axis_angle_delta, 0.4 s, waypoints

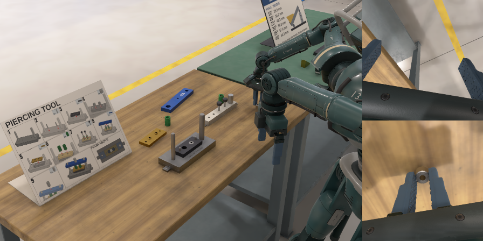R 176 -607 35, 1 -1 -100, 66 -75 1, 18. L 400 116 299, 0 0 -100, 0 100 0, 110. Base. Camera 837 1180 1052, -15 -85 -51, -98 17 0

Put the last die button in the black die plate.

right position: 10.6 8.4 6.8; rotation: 0.99 0.15 0.01 0.4; gripper: 0.0
left position: 0.0 0.0 0.0
